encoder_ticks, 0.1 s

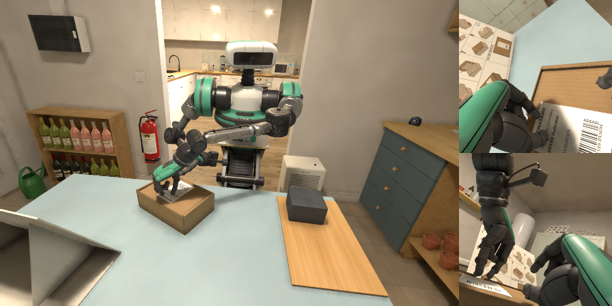R joints -4 40 -41 130 -88 -87 100, 421 -243 916, 83 -44 -34, 21 -32 92, 8, tips 15 30 125, 16 63 125, 7 43 74, -10 40 66, -21 39 59. L joints 94 -13 -91 46 100 -52 -23, 537 -242 897, 0 1 -100, -24 97 1, 9, tips 15 -31 125, 15 -65 126, 6 -43 74, -10 -40 66, -21 -39 60. Torso joints 220. Base. Camera 1120 15 1341, -90 -7 -43, -10 99 4
1999,2499,1584,3523,1050,1062,3182,8,15,30,125,16,63,125,7,43,74,-10,40,66,-21,39,59,3118,1900,1012,2566,3183,1455,1792,9,15,-31,125,15,-65,126,6,-43,74,-10,-40,66,-21,-39,60,220,0,0,2048

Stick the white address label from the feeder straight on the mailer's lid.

1981,2574,1648,3546,1138,1104,3162,8,15,30,125,16,63,125,6,43,74,-10,40,66,-21,39,58,3117,1891,1020,2547,3187,1452,1779,1,15,-37,125,16,-59,126,6,-43,74,-10,-40,66,-21,-39,59,220,0,0,2048
